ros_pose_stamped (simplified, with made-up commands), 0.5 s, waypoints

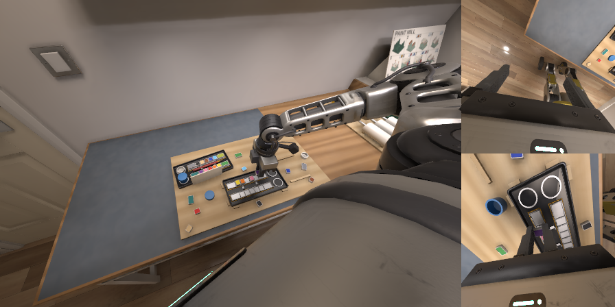R 305 -314 52, 0 0 -100, -91 42 0, 18. L 300 300 321, 0 0 -100, 0 -100 0, 110. Base. Head -34 50. Camera 104 -43 534, 53 -36 -77, -56 -83 0
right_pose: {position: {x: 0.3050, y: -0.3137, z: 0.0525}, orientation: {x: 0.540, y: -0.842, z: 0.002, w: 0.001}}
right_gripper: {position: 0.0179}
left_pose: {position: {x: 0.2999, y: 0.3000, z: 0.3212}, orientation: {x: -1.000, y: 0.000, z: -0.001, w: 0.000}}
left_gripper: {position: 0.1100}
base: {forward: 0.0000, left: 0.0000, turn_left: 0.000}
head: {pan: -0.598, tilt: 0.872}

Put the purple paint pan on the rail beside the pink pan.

right_pose: {position: {x: 0.3034, y: -0.3053, z: 0.0505}, orientation: {x: 0.606, y: -0.795, z: 0.001, w: -0.002}}
right_gripper: {position: 0.0000}
left_pose: {position: {x: 0.2993, y: 0.3006, z: 0.3202}, orientation: {x: -1.000, y: 0.000, z: 0.000, w: 0.000}}
base: {forward: -0.0005, left: 0.0001, turn_left: 0.000}
